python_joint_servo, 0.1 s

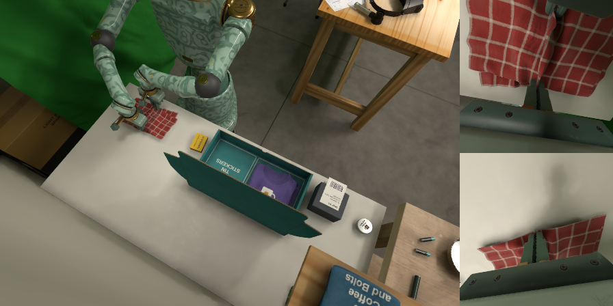R joints 83 4 -87 59 108 -101 -93, 557 -17 794, -6 0 -100, -1 -100 1, 3. L joints 90 9 -105 96 101 -89 117, 431 -17 794, 6 -1 -100, -1 -100 1, 3. Torso joints 265. Base. Camera 895 596 1864, -36 -16 -92, -46 89 2
right.servo_j([1.447, 0.068, -1.526, 1.023, 1.886, -1.767, -1.623])
right.gripper.move(0.003)
left.servo_j([1.579, 0.152, -1.828, 1.679, 1.756, -1.556, 2.043])
left.gripper.move(0.003)
torso.move(0.265)
base.move(0.000, 0.000, 0.000)

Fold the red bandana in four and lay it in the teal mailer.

right.servo_j([1.455, 0.075, -1.526, 1.039, 1.896, -1.778, -1.605])
right.gripper.move(0.005)
left.servo_j([1.590, 0.155, -1.825, 1.690, 1.771, -1.562, 2.049])
left.gripper.move(0.005)
